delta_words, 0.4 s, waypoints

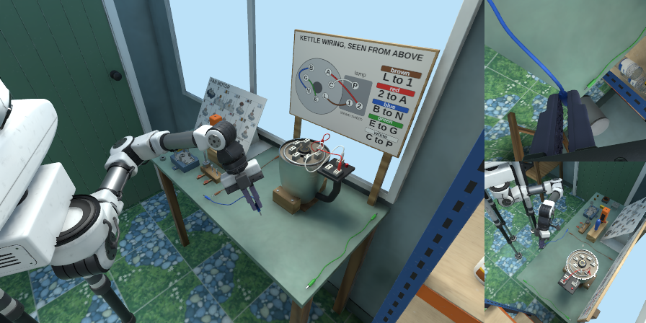R 12 553 527, 38 88 -28, 92 -33 22, 7. Base. Camera 726, -3 60 80, 100 5 0

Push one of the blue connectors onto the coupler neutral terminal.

R right 13 up 49 away 9 tipaway 13 cw 12 tipright 4 close 7
